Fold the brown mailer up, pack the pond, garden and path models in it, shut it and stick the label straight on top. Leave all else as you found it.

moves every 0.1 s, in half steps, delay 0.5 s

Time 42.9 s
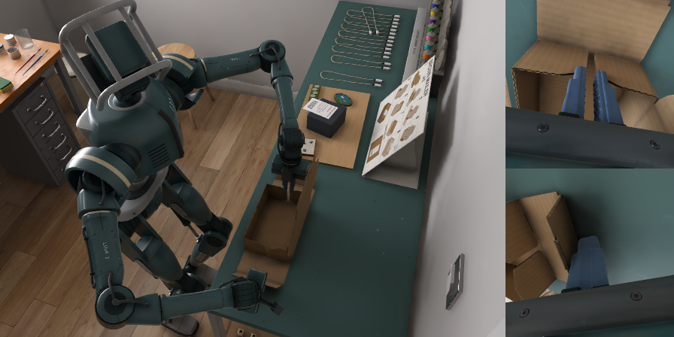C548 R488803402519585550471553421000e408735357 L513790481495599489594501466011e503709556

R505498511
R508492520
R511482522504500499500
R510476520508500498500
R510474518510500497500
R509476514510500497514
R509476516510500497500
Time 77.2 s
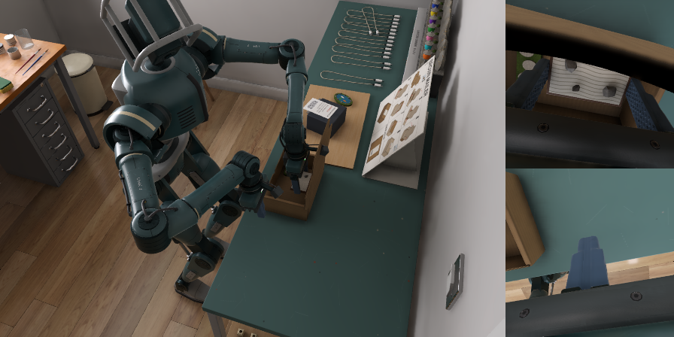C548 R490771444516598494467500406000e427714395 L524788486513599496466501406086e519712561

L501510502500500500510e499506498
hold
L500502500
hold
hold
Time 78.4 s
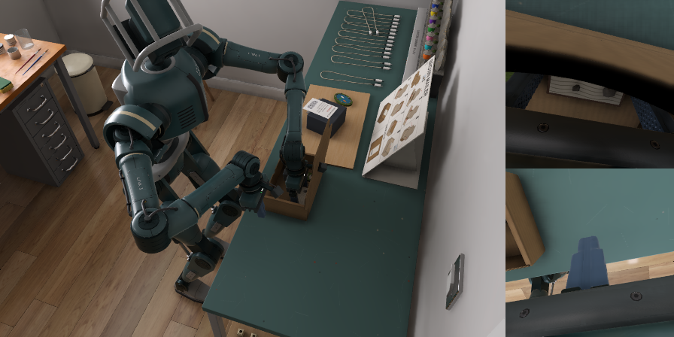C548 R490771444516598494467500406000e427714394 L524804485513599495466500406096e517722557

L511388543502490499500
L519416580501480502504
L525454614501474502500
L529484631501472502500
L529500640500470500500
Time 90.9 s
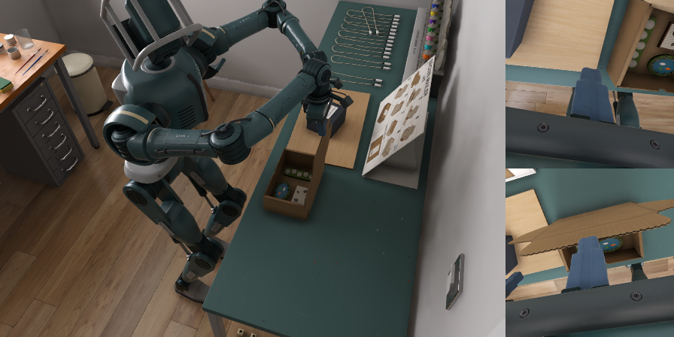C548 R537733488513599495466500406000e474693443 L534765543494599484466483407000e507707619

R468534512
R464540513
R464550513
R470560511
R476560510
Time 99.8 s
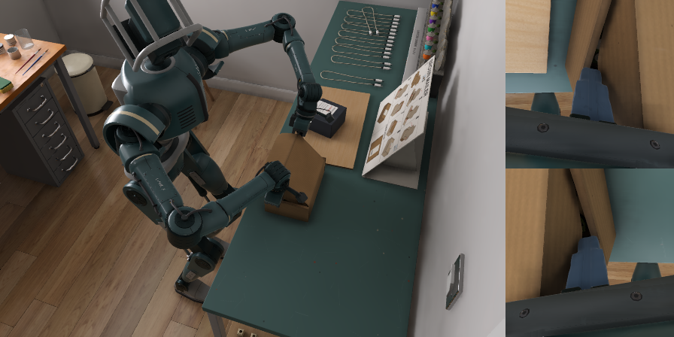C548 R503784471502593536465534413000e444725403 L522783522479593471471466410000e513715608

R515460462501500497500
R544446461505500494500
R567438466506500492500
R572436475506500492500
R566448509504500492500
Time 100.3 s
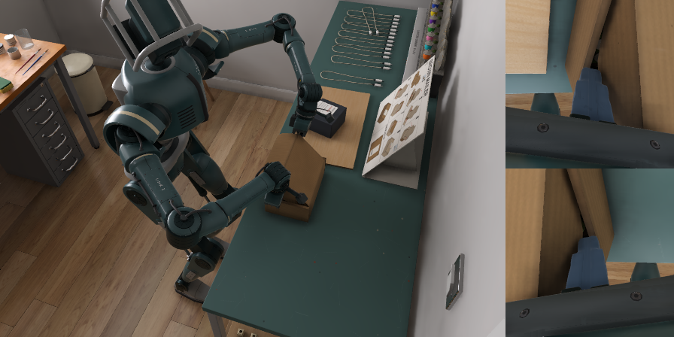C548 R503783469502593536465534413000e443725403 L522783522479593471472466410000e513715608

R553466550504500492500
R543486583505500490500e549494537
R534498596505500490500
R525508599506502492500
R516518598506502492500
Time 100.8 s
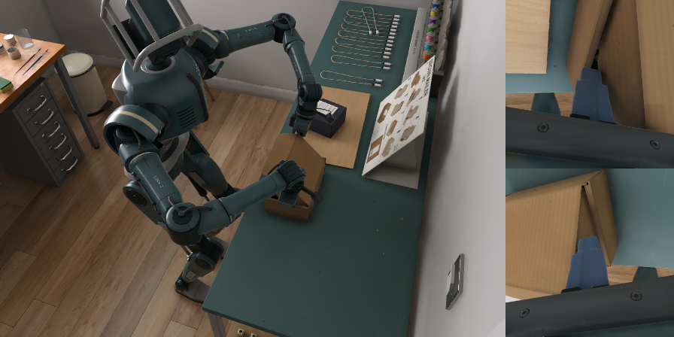C548 R516769461507592539467539414000e445721403 L522783522479593471472466410000e513715608

R506528572
R498536534
R496532508501500497500 L495492512
R492522500 L488478529
R490518501 L472458536497500499500
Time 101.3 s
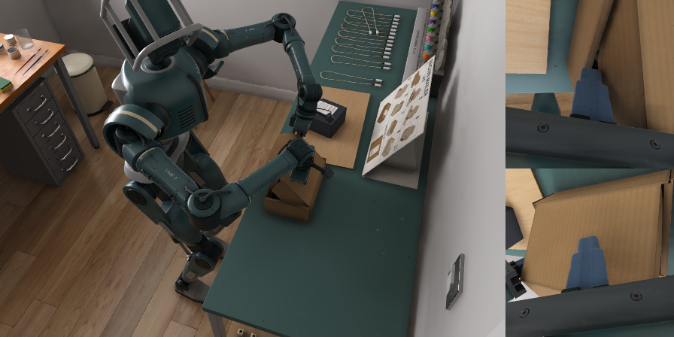C548 R525767483514589543469545416000e457720413 L522783522479593471472466410000e513715608

R490516501 L450446535493500498500
R492514500 L435442527491500499500
R492514500 L430442518491500499500
L434452489491500499500
R497508499 L439466454491500499500
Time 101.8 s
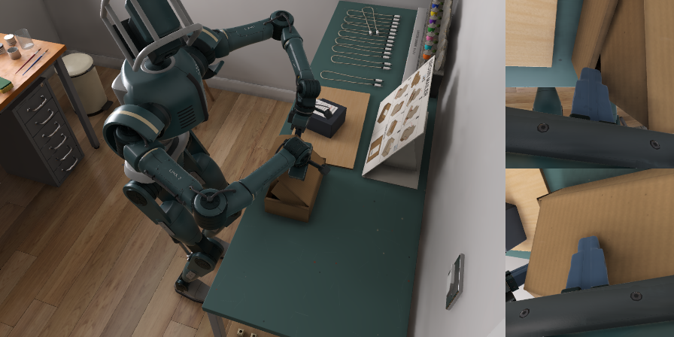C548 R525773490516588545471548417000e459724416 L520780526479593471472466410000e512714611

L449480426491500499500e534486449
L460492412491500499500e543484430
L473504408491500497500e544496419
L485514406491498497500e540508420
L499526429491498499500e527516439
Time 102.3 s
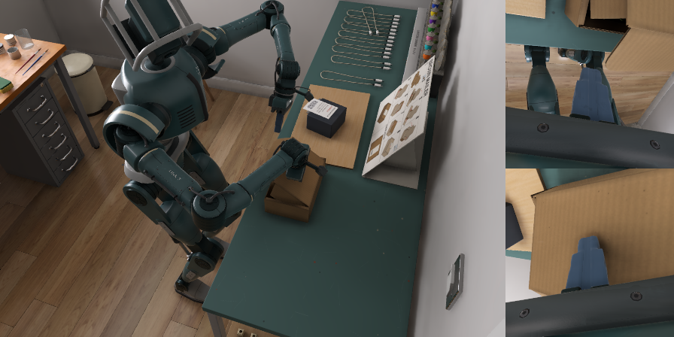C548 R523775491517588545471548417000e458725415 L504767529482591464471460413000e504710623

L512538465e513518467
L524536488e504518492
L525532494
R499504498 L527526492
R497504499 L527520492
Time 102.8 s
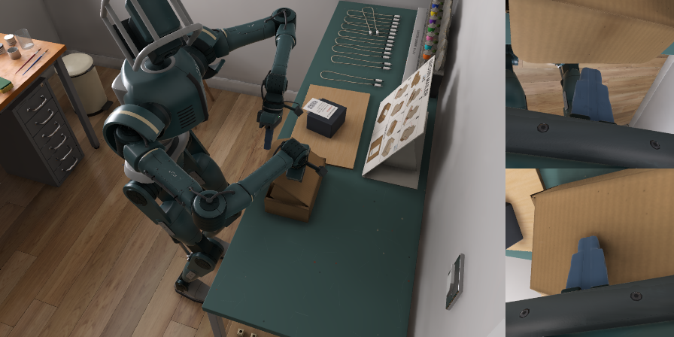C548 R523775491516588545471548417000e458725415 L496767506484589457470454416000e514708605

R496506499 L525518492
R494510500 L521518493
R494512500 L513518496
R492516500 L506518498
R490518503 L500516500
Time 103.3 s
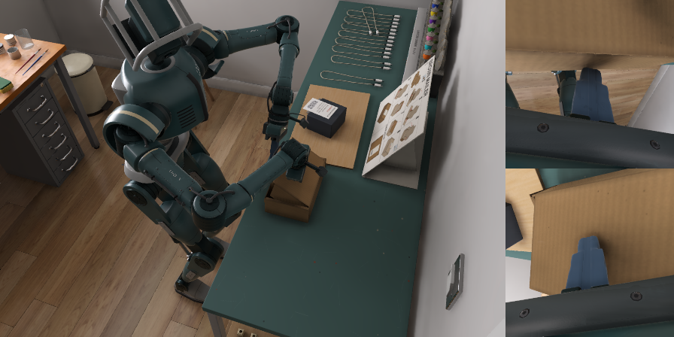C548 R523775490516588545471548417000e458725415 L501775502484588456471453417000e516713600

R489518504 L496514501
R490516503 L496510501
hold
hold
hold
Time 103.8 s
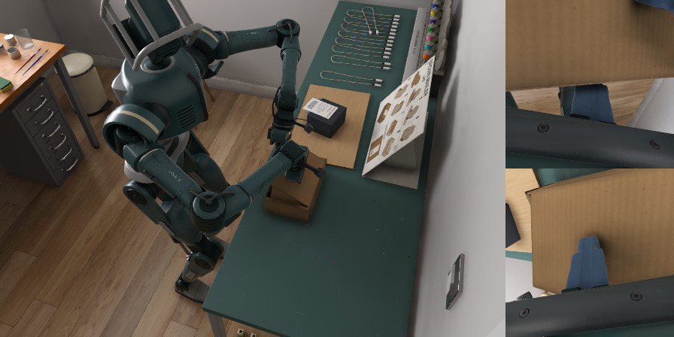C548 R522777491517588545471548417000e458726415 L504780501484588456471453417000e517715598

R494508502
R490516503 L501498502
R487522504 L490496514
R485522505 L482488529
R487524504 L489474558
R490524501 L505462584500498500511
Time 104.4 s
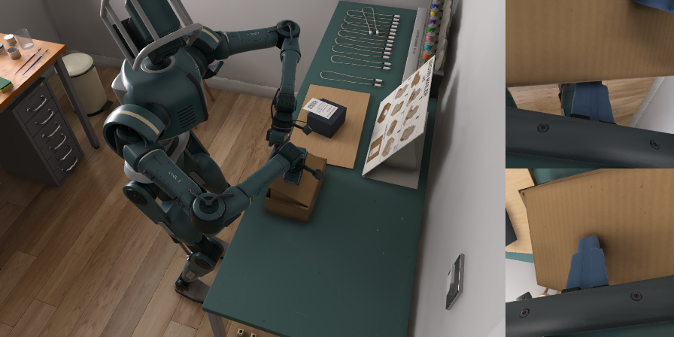C548 R521780491517588544471547417000e457727415 L503781501484588456471453417000e517717598

R492524500 L526468603496490499500
R492524500 L538484614489476497522
R492522502 L547496617479454494500
R492524502 L552500620472438492509
L555500621468430491500
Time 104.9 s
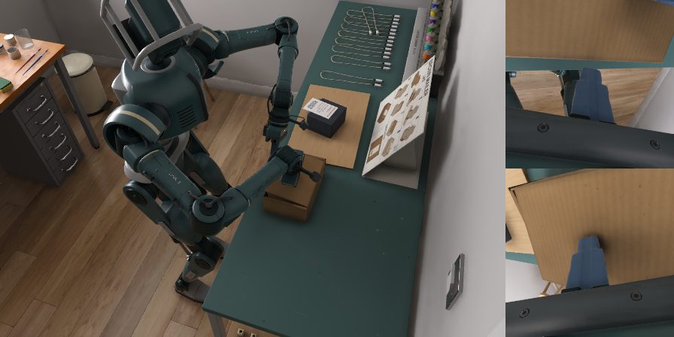C548 R519784492517588545471548417000e457729415 L501779507484588456471453417000e514715605

L558500624467428489500
R492512502e501508502 L558500626467426489500e341492560
R491500499e501492497 L559500628467426489500e354496537
R496490480502496508500e501492497 L560496630467426489500e372504521
R503482457507494508500e487490485 L556500631470430491500e388520510
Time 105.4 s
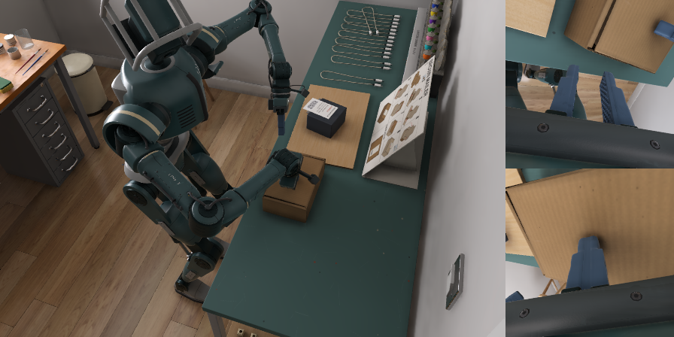C548 R519786492518588545471548417000e456730414 L511774536503581442493442419026e489715638

R510476445509494510500 L546518620477446493500
R511474442509494508500 L537534599484464495500
R512474446509494508500 L522530562491480499500
R510476445509494508500 L510512524497492499500
R508474445509494508500
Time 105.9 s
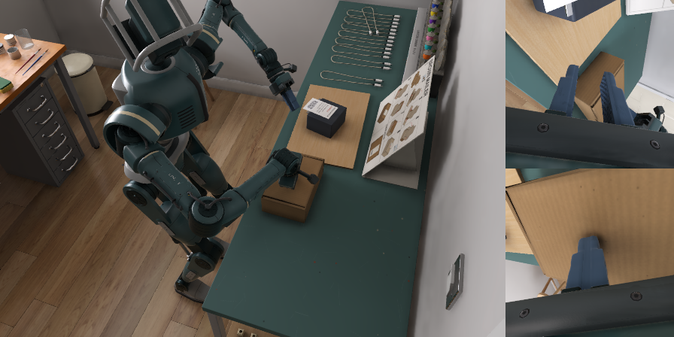C548 R518785491515588545471548417000e456729414 L526774569551560439532420449026e450713653

R509476449509494508500 L500500500
R507484468506496505500
R503496489
R499500498
hold
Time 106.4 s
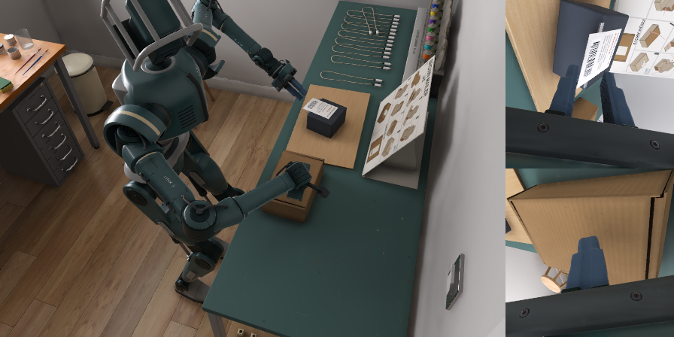C548 R520779477506585553472552420000e452728410 L534779590570550449541413471026e439717653

hold
hold
L513512488
L526524477
L533526473
L529522478
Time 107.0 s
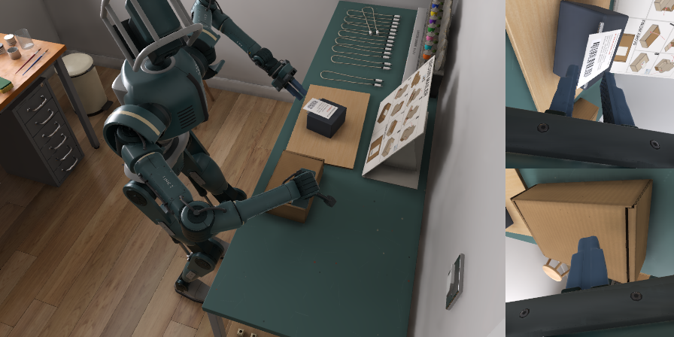C548 R522776469502583556472555421000e451727409 L534779590570550450541413471026e439718653

L521514485
L512506492e521500500
L505492496e513486502
L501478497e505482503
L503474497e501484504
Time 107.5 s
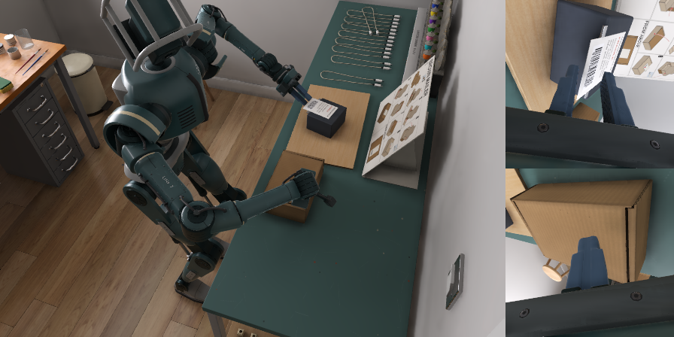C548 R522776469502583556472554421000e451727409 L539783585570550449540413471026e442727652

L503480497500500500487e503492501
L502494499e500500500
L497504503500500500474e496498501
L495510504e494504500
L495510504
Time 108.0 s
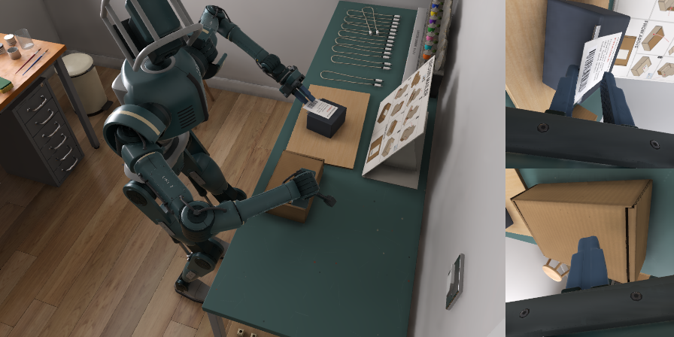C548 R522776469502583556472555421000e451727409 L541782583570550450541413471026e446728652

hold
L498502501
L502492499
L503478497
L507458496
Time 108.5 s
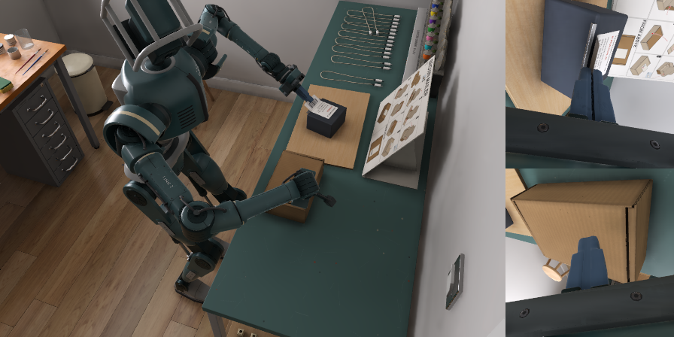C548 R522776470502583556472555421000e451727409 L541781584570550450541413471000e445727652

L510446493
L508438493
L507436496
L506438498
L504444499
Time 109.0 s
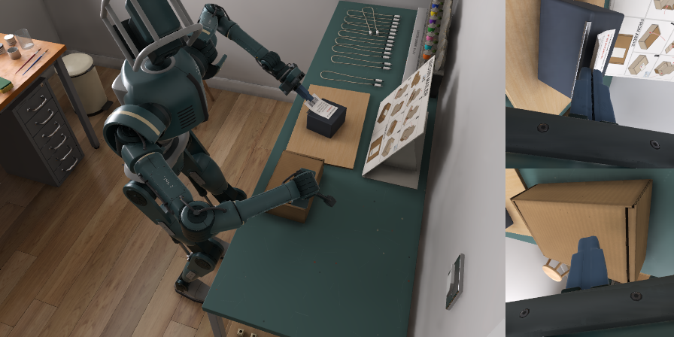C548 R522776470502583556472554421000e451727409 L541779583570550450541414471000e445726652

L502464499
L500486500
hold
hold
L492496454505498509500
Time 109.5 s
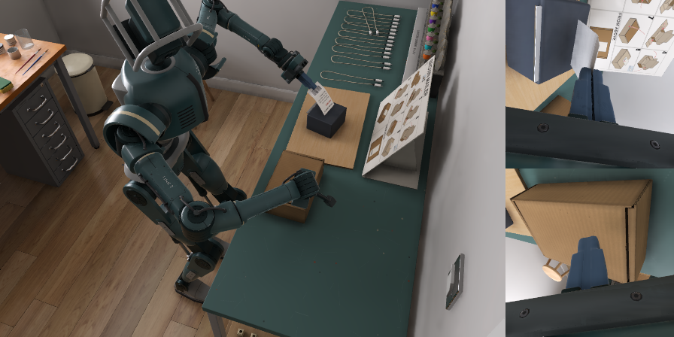C548 R522776469502583556472555421000e451727409 L543763582570550450541414471000e445720653

L486488408512494517500
L484482383514492519500
L483484384514490519500
L477490386512490517500
L474492384509490516500e656434424
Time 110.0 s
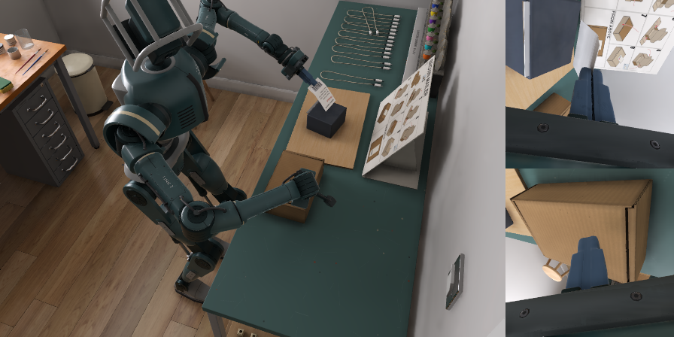C548 R522776470502583556472554421000e451727409 L543760582570551450541414470000e444719653

L470498384505490511500e649430399
L465502383502492508500
L460508385501492502500
L456512386497490497500
L452518387495490491500e592494337
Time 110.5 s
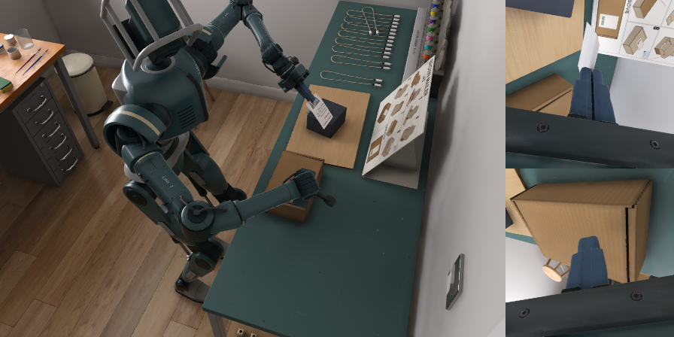C548 R522776470502583556472554421000e451727409 L538756553564567462557426465000e475713646

L449522390491492486500e571510327
L446524393490492482500e551526323
L442528395489492478500
L441530397490492476500e503540308
L442528403490494474500e475510307
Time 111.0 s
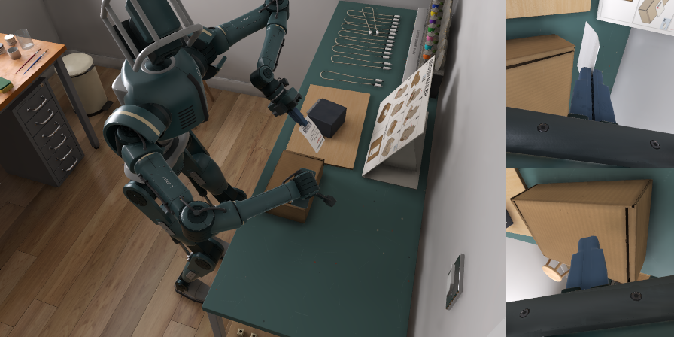C548 R522776470502583556472554421000e451728409 L528758523565568468561427469000e509700615

L461518437492496482500e471488367
L483506474e486492448
Le498498494
hold
L502500499
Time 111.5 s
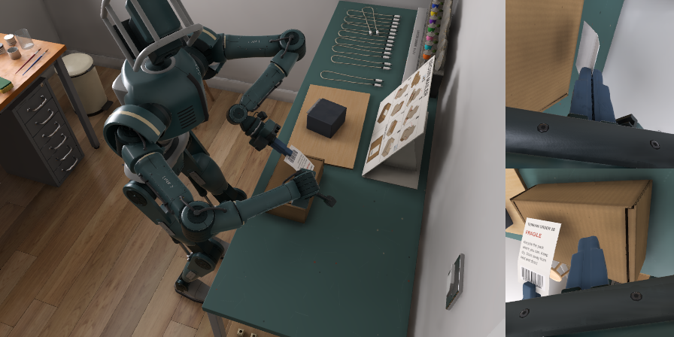C548 R522776470502583556472554421000e451728409 L514765496579553469549415480000e520707568

L513510496e497488497
L529522491e496480493
L518524492e494490487
R501500502 L496522499
R505502522 L481524506
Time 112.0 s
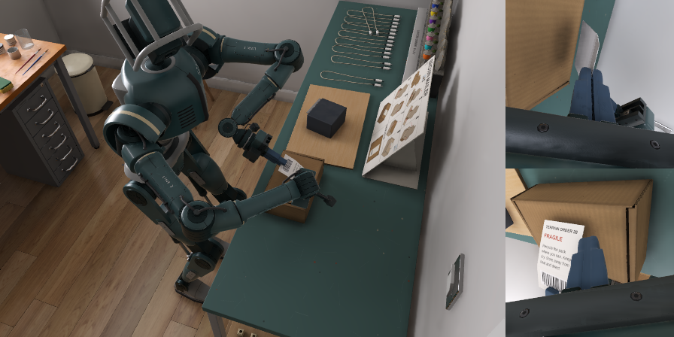C548 R522776470502583556472554421000e451727409 L511766490582547468544412483000e516706551

R509506548500502500500 L482528508
R513510561 L483532507e490516476
R513514561500502500500 L483534507e489504470
R514526550500502500500 L487534506e490506474
R513538542500504500500 L491530505
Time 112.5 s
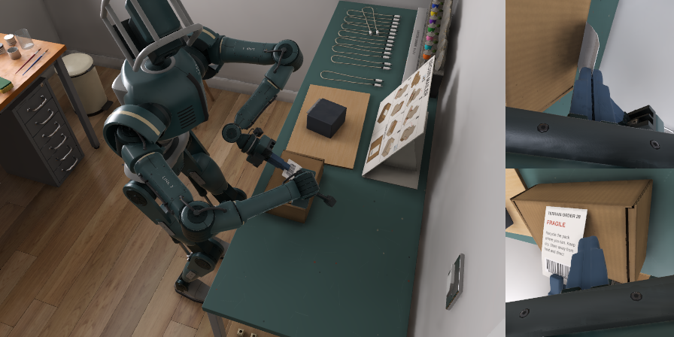C548 R522776470502583556472555421000e451727409 L513771489582547468544412483000e515705549

R508540525 L494526502
R503530510 L494518502
R500522500 L496510501
R500518500
R498514501
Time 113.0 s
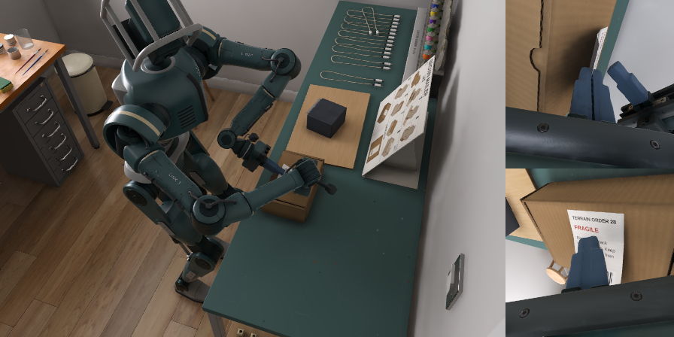C548 R525780484503583556471554421000e457729415 L509780491582547468544412483000e513708543

hold
hold
L500496500501500502514
R500514500 L500492500
L494490502
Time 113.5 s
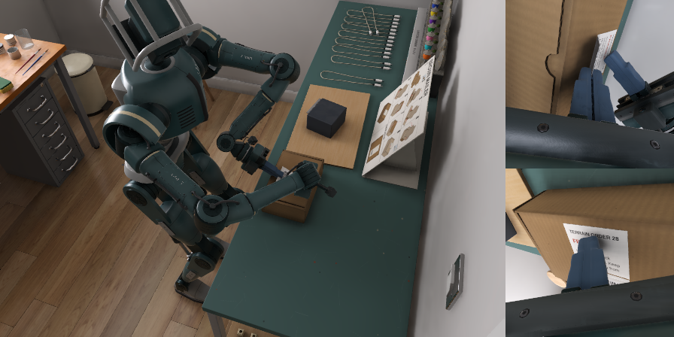C548 R526786486504582557470555422000e459733418 L508783491583547468543412483000e512711542

L483498507
L466498513e486496475
L462496514501500502486e481484466
L481486506502500508500
L512476498506498513500
L548482485505498515500
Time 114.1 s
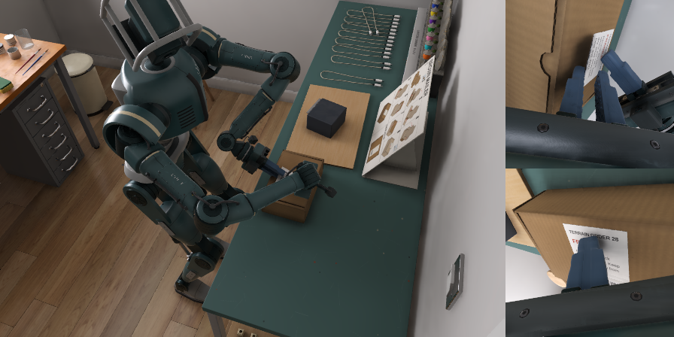C548 R526786486504582557470555422000e459733418 L508781491583547468544412483014e512711542

L569498474505500515500
L575518472505500515500
L564532476506502513500
L538536486
L513532494501500504500
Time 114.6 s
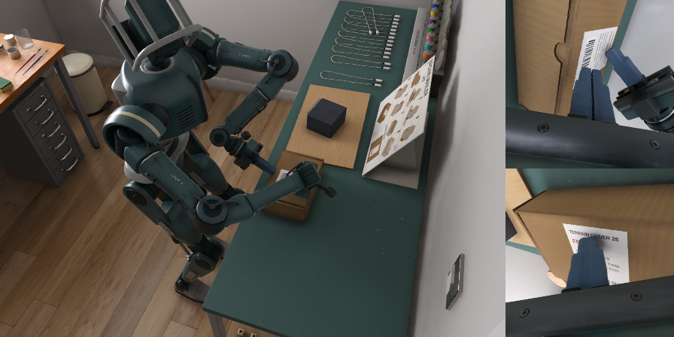C548 R526786486504582557470555422000e459733418 L503779493580551469548414481000e511706540

L500522500
hold
R498514501
L500512500
hold
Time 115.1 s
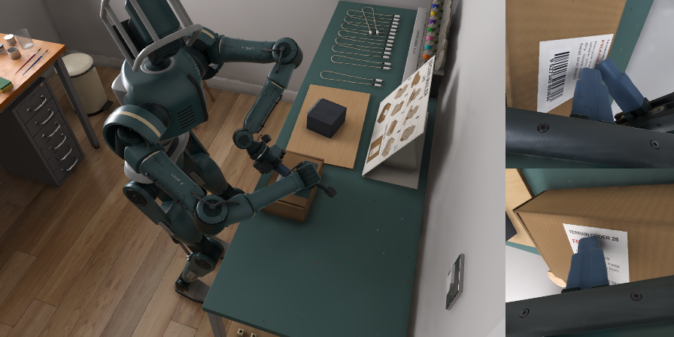C548 R526786486504582557470555422000e459733418 L518783487574561472557421478000e515703549

L500508500
L496506501
L476506510e498496492
L451506517
L432508525
R500510500 L432506525
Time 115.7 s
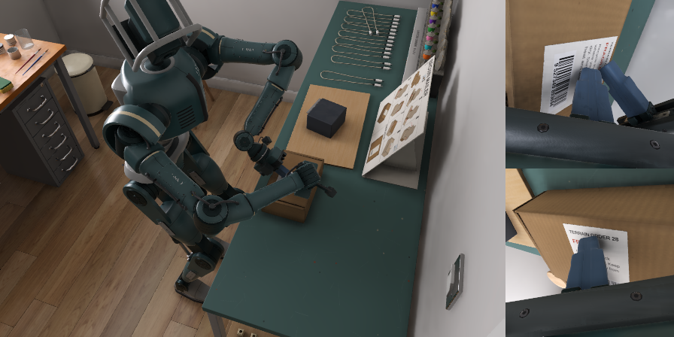C548 R526786486504582557470555422000e459733418 L518784487574561472557420479000e515705548

R500496500 L452490519
R496478493498500501530 L476472518502500508530
R474462464 L520460550507500517500
R450456434 L550462591511500528500
R438458417 L564464616513498536500e515420688
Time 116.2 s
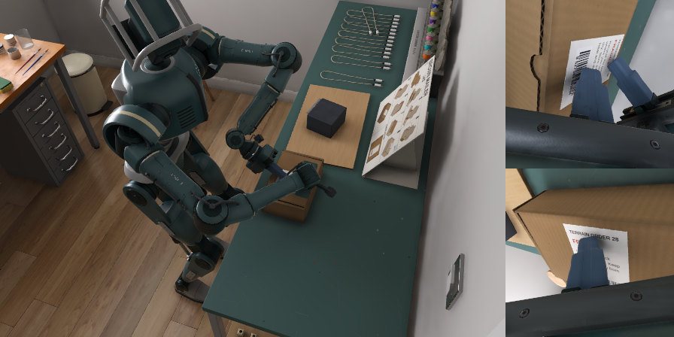C548 R526786486504582557470555422000e459733418 L510783490575560471556420479000e514705546

R436458415 L563464621514498538500e488424695
R434456416 L562462619513500536500e465448695
R434458416 L562462617513500536500e452496695
R434458416 L564462616513500536500e442532677
R439460420 L559464609513500534500e442544637
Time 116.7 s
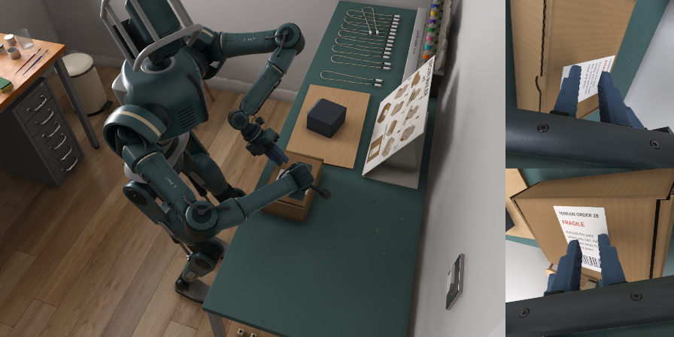C548 R519778477504583556470554422025e453730411 L512776504565572475567430474026e517697560

R461474449 L537478572509500522500
R485492479 L513492527
hold
hold
hold
